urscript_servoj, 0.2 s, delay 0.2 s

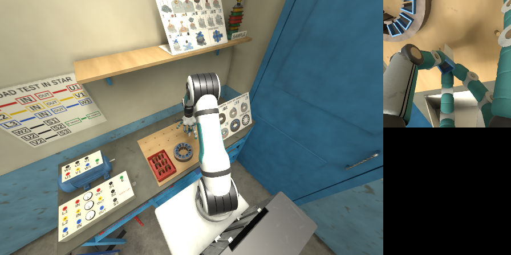R joints 22 40 98 1 48 49, 551 -199 127, -10 6 -99, 30 -95 -8, 15, tips 0 -17 146, 95 -31 143, 8 12 146, -8 12 146, -89 -29 145. Torso joints 791. Base. Camera 8 142 886, 55 -37 -75, -56 -83 0
servoj([0.3925, 0.7008, 1.7119, 0.0193, 0.8396, 0.8570])
rq_move(231)
set_thumb([0.000, -0.017, 0.146])
set_index([0.095, -0.031, 0.143])
set_middle([0.008, 0.012, 0.146])
set_ring([-0.008, 0.012, 0.146])
set_little([-0.089, -0.029, 0.145])
set_torso([0.791])
set_base([0.000, 0.000, 0.0000])

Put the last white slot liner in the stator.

servoj([0.4401, 0.5248, 2.0561, 0.1967, 0.7074, 1.3288])
rq_move(255)
set_thumb([0.000, -0.008, 0.141])
set_middle([0.005, 0.003, 0.142])
set_ring([-0.006, 0.005, 0.142])
set_base([0.000, 0.000, 0.0002])
